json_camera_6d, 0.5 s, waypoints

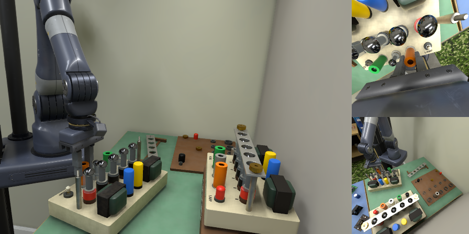R -248 140 705, -7 95 29, -43 23 -87, 27. Base. Camera 1255, 7 -96 -29
{"arm": {"position": [-0.248, 0.140, 0.705], "rotation": [0.901, 0.185, -0.392, -0.428, 0.234, -0.873], "gripper": 0.027}, "base": [0.000, 0.000, 0.000]}

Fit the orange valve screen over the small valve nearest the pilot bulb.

{"arm": {"position": [-0.251, 0.160, 0.712], "rotation": [0.901, 0.184, -0.392, -0.428, 0.233, -0.873], "gripper": 0.001}, "base": [0.000, 0.000, 0.000]}
